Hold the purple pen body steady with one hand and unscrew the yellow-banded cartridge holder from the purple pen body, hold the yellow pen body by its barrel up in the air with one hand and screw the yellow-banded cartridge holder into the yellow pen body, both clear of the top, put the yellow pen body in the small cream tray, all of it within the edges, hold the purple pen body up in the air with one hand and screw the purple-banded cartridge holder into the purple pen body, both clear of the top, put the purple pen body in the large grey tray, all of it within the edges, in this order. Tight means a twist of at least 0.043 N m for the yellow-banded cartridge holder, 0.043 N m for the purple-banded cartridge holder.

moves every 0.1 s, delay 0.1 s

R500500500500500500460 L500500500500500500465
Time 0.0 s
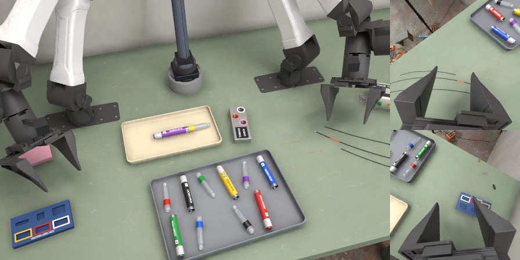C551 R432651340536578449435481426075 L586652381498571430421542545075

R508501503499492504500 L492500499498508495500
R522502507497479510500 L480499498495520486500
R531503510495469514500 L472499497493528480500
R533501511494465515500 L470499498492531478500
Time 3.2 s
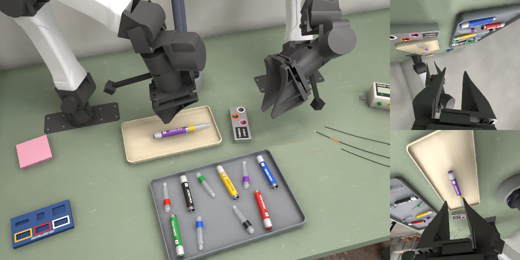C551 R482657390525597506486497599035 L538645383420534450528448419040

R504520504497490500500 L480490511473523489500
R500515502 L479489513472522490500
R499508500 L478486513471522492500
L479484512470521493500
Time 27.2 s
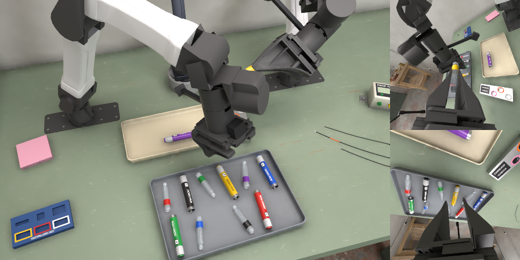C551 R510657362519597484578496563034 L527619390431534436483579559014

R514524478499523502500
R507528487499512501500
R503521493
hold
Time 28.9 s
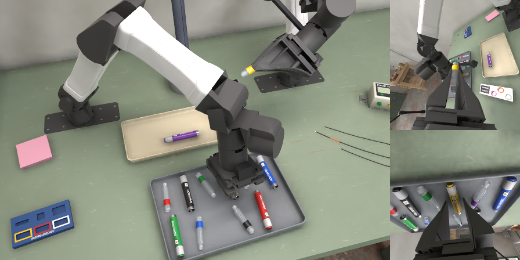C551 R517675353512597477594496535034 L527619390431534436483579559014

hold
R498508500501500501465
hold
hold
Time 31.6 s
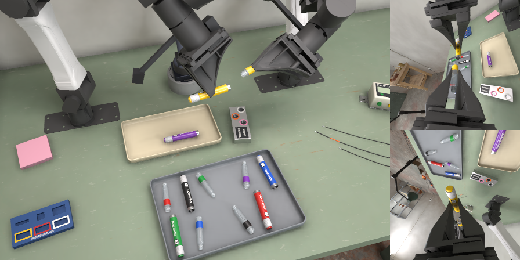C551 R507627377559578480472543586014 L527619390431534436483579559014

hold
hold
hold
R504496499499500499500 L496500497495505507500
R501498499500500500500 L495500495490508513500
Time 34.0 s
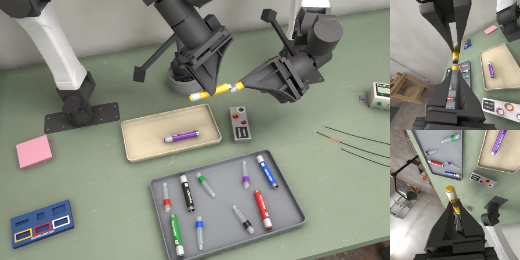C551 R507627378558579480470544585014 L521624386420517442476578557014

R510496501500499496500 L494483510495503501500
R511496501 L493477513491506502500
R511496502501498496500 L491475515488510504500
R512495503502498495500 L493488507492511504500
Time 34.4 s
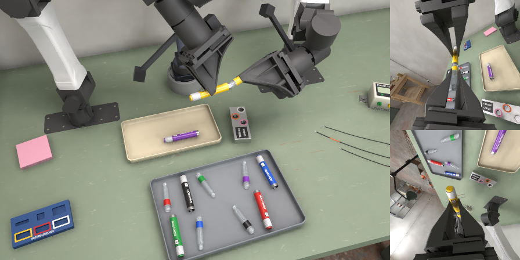C551 R507626378559578480470544585014 L520622388420516442476579556014

R513494505502497495500 L496504499498511504500
R512494505501497495500 L498506498500509503500
R513494504 L499504500
hold
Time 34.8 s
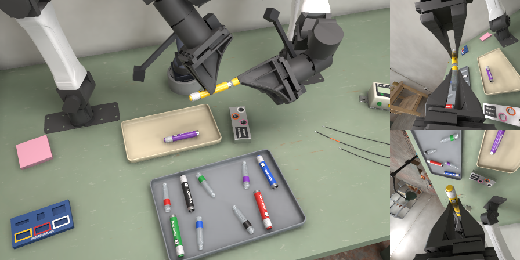C551 R507626379559579481470544585014 L519623387415512450478580556014

R515493504
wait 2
R514493505 L499506501480502488500
R512494505502497495500 L498508501459504476500
R510494503501497496500 L498507498447505470500
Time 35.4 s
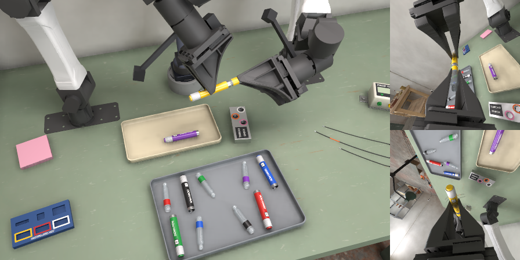C551 R507627379559579481470543585014 L519623388415511449487590541014

R508494500499498497500 L500504494446504470500
R505496500498499498500 L501503494447504470500
R502497500499499499500 L502504495446504469500
R502498500499498500500 L503505495447503469500
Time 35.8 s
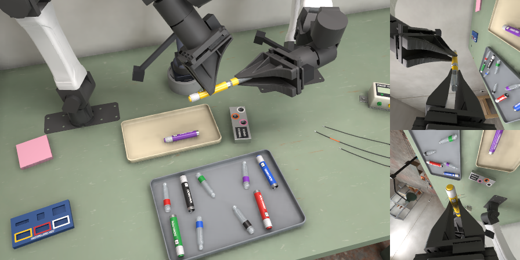C551 R507627379558579481471542586014 L519623386414504448525591466014

L503505494448502469500
L504507494448502469500
L505509494449501469500
L505510493449500469500
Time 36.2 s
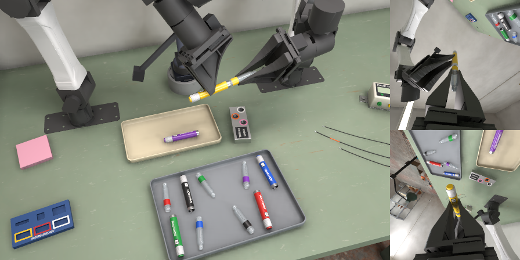C551 R507626378558579481471542586014 L519622386412499453545526415014

L505510493449500469500
L505510493448500469500
L505508494447500469500
L504507495446500469500
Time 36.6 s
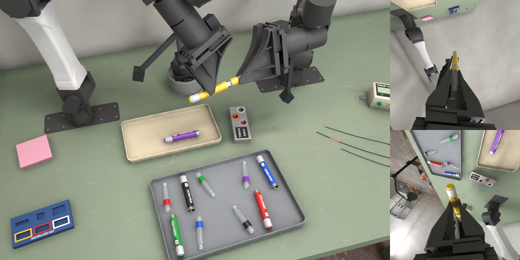C551 R507626378558579480471543586014 L519621386409499459534443425014

L503506497446500470500
L502508499447501471500
L500510501450502472500
L500510500468501481500
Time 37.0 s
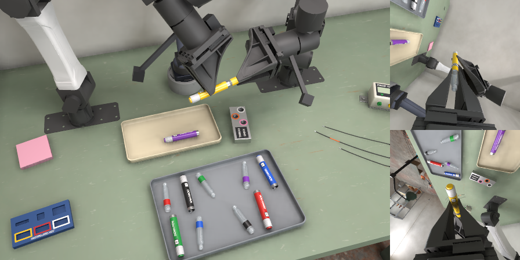C551 R507626378558579481470543585014 L519621386407504463500401489014

L501510500
hold
L501510499502498498500
hold
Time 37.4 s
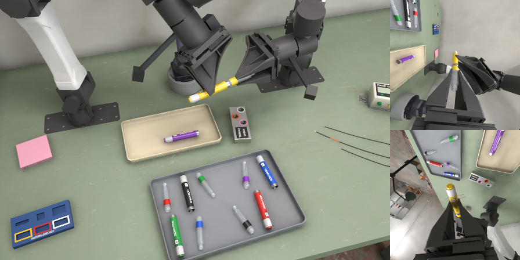C551 R507627378558579481469543585014 L519621387407506463490401510014

hold
L502510498503499498526
hold
hold
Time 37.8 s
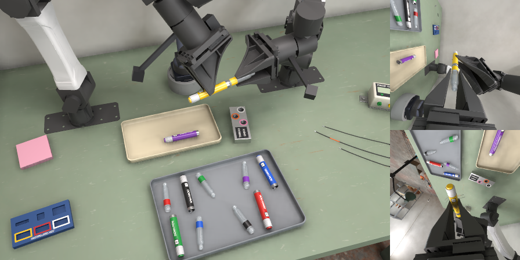C551 R507627378558579481469543585014 L519621386408506462489401510029

hold
L501506499505499501500
L500506500522499510500
L500504500540499520500
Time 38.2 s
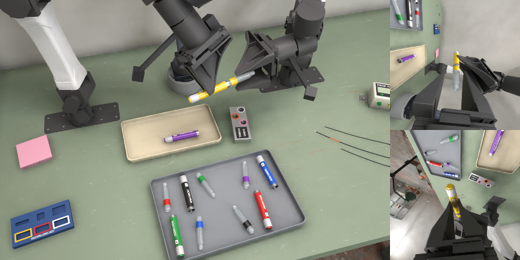C551 R507627378558579481469543585014 L519622386407507463491401505040

L498495502549500527500
L497486502550500530500
L497486502549499530500
L499490501550499531500
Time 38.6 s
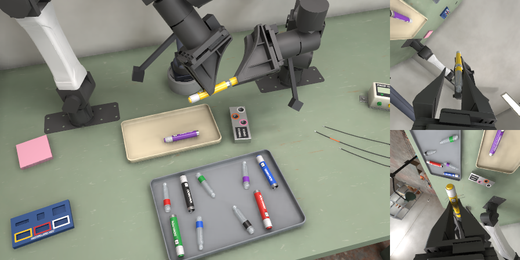C551 R507627378558579481469543585014 L518623387407499464524422441040

L500494499551498531500
L501498497552496531500
L501503498553495531500
L502506497553494531500
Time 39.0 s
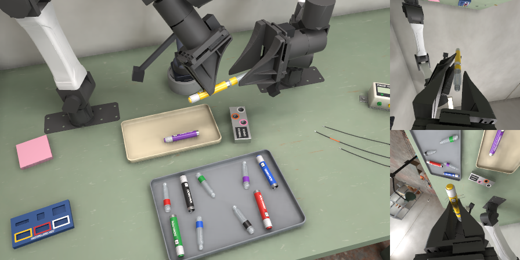C551 R507627378558579481469543585014 L518621387411490456545494411040

L503508496555493530500
L503508496555491530500
L503506496555491530500
L503504497553491530500
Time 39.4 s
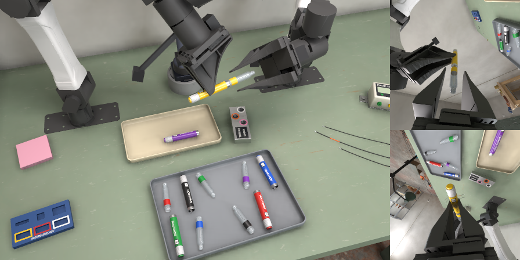C551 R507627378558579481469543585014 L519623386419493441538571440040

L501499498553491529500
L501494499548492527500
L500492499530495517500
L500493500512497508500
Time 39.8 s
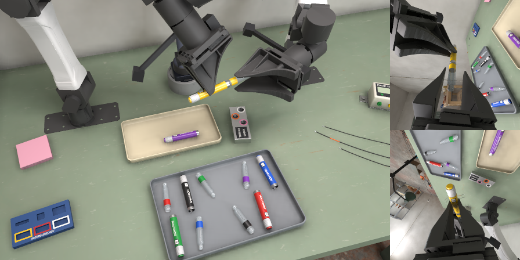C551 R507627378558579481469543585014 L519623386426508433507600505040

L499494500502499502500
hold
L500496500
L500496500500499500460
L500496500
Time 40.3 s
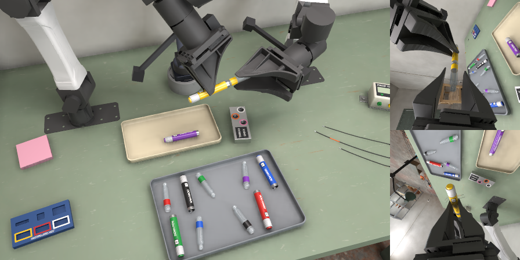C551 R507627378558579481469543585014 L519622386426509433504599509040

L500496500
hold
L500497500497500498500
L499492500478502490500
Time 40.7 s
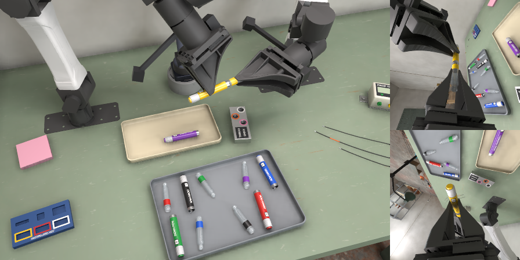C551 R507627378558579481469543585014 L519622386426509433504600509014

L498489500456503480500
L498490501443505475500
L498493502441505473500
L498494504439505472500
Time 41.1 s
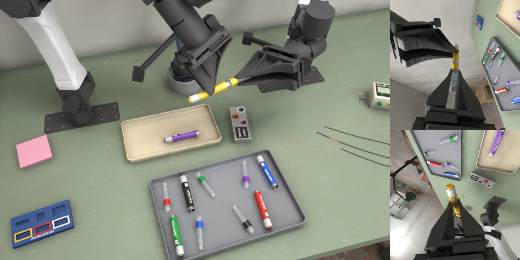C551 R507627378558579481469543585014 L519621386425496434525590466014

L498496504441505472500
L498498504442505472500
L497500505442505472500
L497502505443506471500
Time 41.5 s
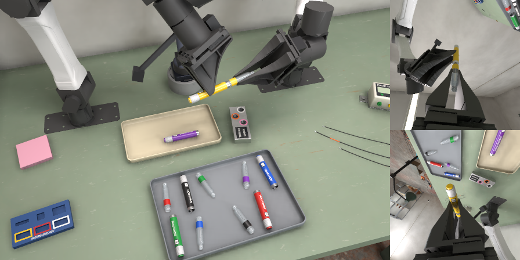C551 R507627378558579480469543585014 L519621386417480449546524415014

L498504503445505471500
L497507503446506470500
L498509502448506470500
L498513502449506469500
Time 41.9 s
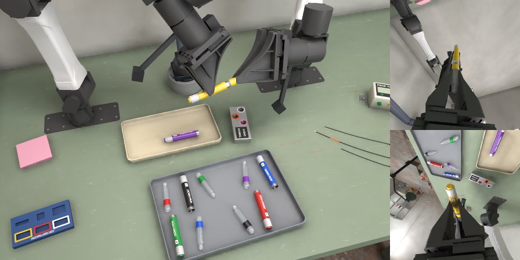C551 R506627378557579480469543585014 L518621387407482469535441428014

L499514502450505470500
L499508500449504471500
L499500499452503475500
L499496500468502484500
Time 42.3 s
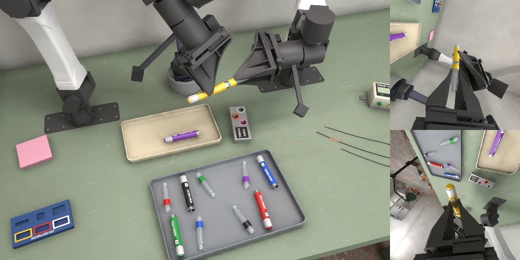C551 R506627378557580480469543585014 L518623387402503480499400491014

L500493500484500493500
hold
L501494499
L501496499499499499526
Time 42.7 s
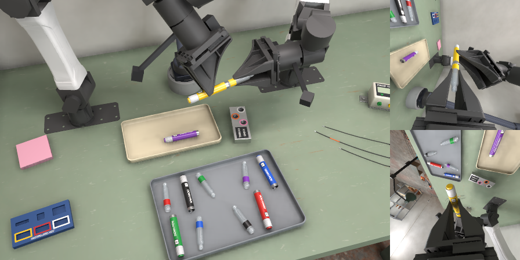C551 R506627378557580480469543585014 L517623387402511481486403519014

hold
hold
hold
L500495499502499502500
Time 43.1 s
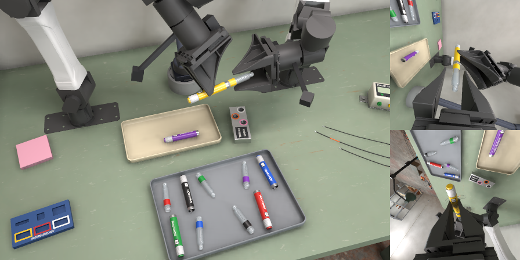C551 R506627378557580480469543585014 L518623387403511480485403519040

L500490499518499510500
L501485500536498520500
L501488502549498527500
L501497503554498530500
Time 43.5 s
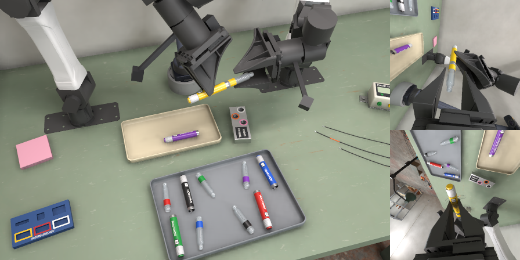C551 R506627378557580480469543585014 L518619386402503480498400496040

L501506501557497529500
L500510500559497529500
L500511499559497528500
L499510500558497528500
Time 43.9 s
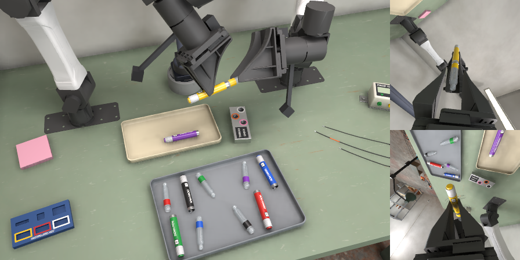C551 R506627378557580480469543585014 L518620387406484470533437430040

L500506499557496529500
L500502499556495529500
L500501499557495529500
L499500499557496529500
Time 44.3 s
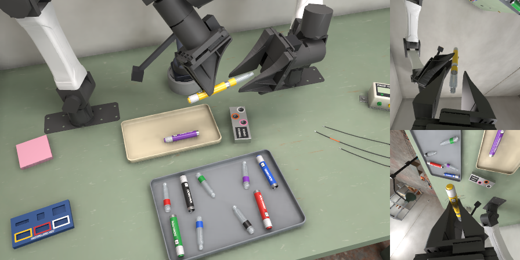C551 R506627378557580480469543585014 L518623386415481450546522414040

L499497499557495530500
L499495500556495529500
L500493500556495529500
L500491498553496528500
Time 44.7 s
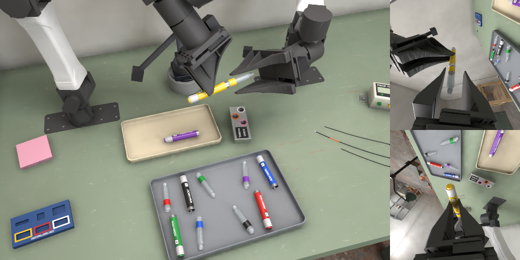C551 R506627378557580480469543585014 L518624386423496436526589463040

L500493498535497518500
L500495499516498508500
hold
hold
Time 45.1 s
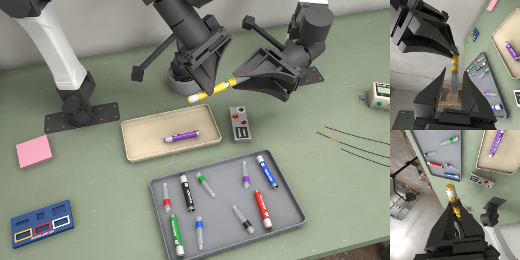C551 R506627378557580480469543585014 L518622386425509435502599512040

hold
L501496499500499500460
hold
L500496499
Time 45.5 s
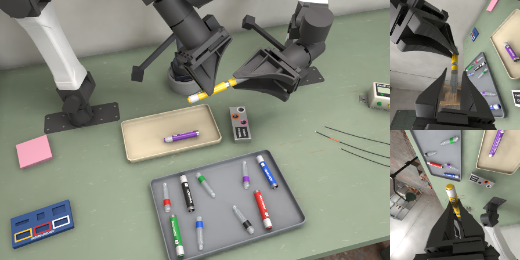C551 R506627378557580480469543585014 L518622386425511435501599515024

hold
hold
hold
L500492499477501491508
L499489500454502481500
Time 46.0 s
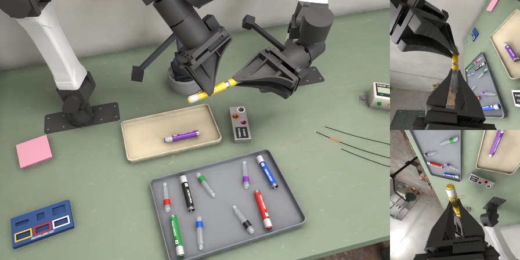C551 R506627378557580480469543585014 L518622386425510435502599513014

L499492501441503475500
L498496501440504474500
L499497502439504473500
L499497503439504472500
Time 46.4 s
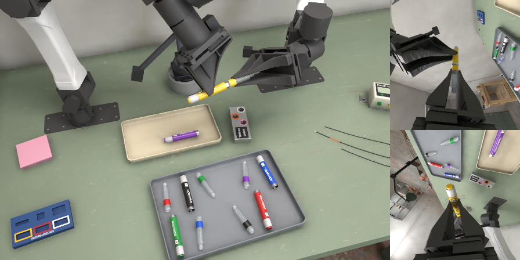C551 R506627378557580480470543585014 L518622386422489439534575443014

L499499504441504472500
L499501504443505472500
L498502503443505471500
L498504502444505471500
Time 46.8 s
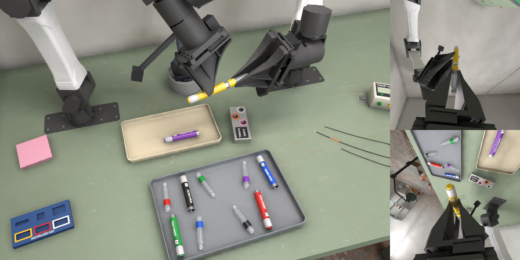C551 R506627378557580480469543585014 L518622386413478456546497411014

L499507501445505471500
L499509500447505471500
L499511500447504470508
L499511500447504469500
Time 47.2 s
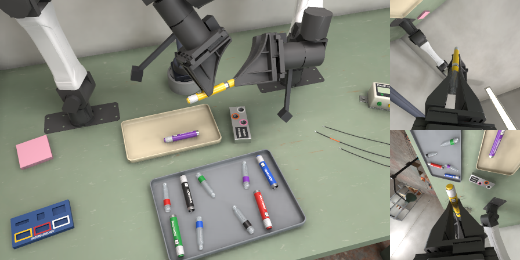C551 R506627378556580480469543585014 L518622386404487474526422443015

L499506499447504470500
L499500499451504472500
L499497500466504481500
hold
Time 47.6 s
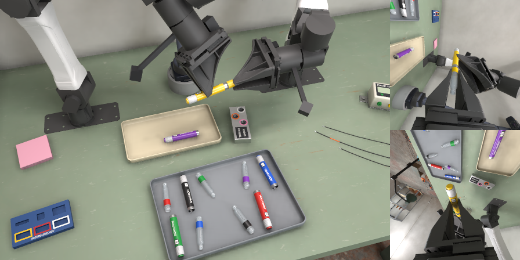C551 R505627378556580479469543585014 L517624384403509479489401508015

L500496501495501498500
hold
hold
L500500501501501499521
hold
